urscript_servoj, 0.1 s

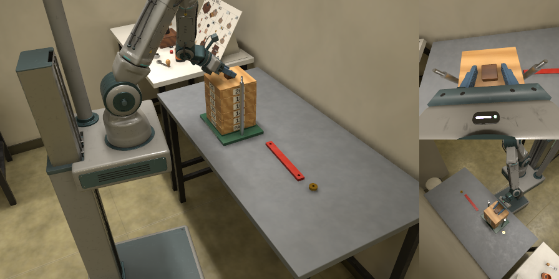R joints -3 31 43 136 54 -52 143, 497 250 263, 78 10 -61, 13 -99 0, 55. Torso joints 595. Base. Camera 57 -1076 950, 20 78 -59, 96 -28 -5
servoj([-0.0582, 0.5471, 0.7525, 2.3705, 0.9370, -0.9139, 2.5041])
rq_move(128)
set_torso([0.595])
set_base([0.000, 0.000, 0.0000])

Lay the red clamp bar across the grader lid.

servoj([0.0060, 0.4304, 0.7706, 2.3578, 0.9985, -0.7528, 2.4061])
set_base([0.000, 0.000, -0.0003])
